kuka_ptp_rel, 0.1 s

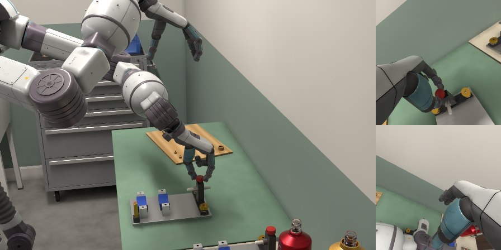R joints 88 37 -50 110 54 -104 54, 700 -123 522, 0 0 -100, 100 0 0, 119, tips 21 -14 152, 30 130 154, 6 130 155. L joints 81 7 -88 75 32 -77 84, 778 -166 119, 1 0 -100, -99 -15 -1, 4, tips 12 -41 153, 33 -76 155, 9 -55 88. Torso joints 546. Camera 699 -1644 892, 3 93 -37, 100 -3 -2

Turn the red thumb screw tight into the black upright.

L: GRIP(0.0)
L: SET_index({index_x 1.1, index_y 1.7, index_z 0.2})
